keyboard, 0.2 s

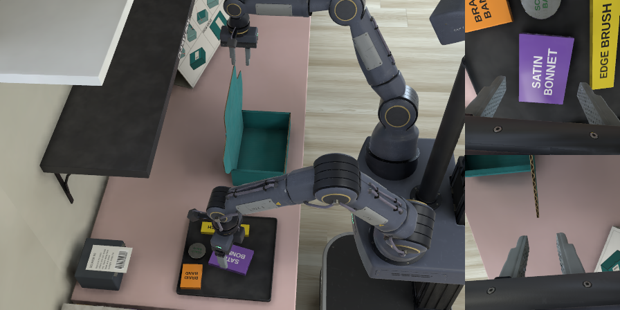R -64 1195 1321, -1 100 -1, -99 -1 14, 34. L -108 1344 731, 0 100 0, 35 0 94, 90. Base. Camera 1412, -6 78 62, 100 7 0

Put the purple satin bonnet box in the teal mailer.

L> a1 f28 w1
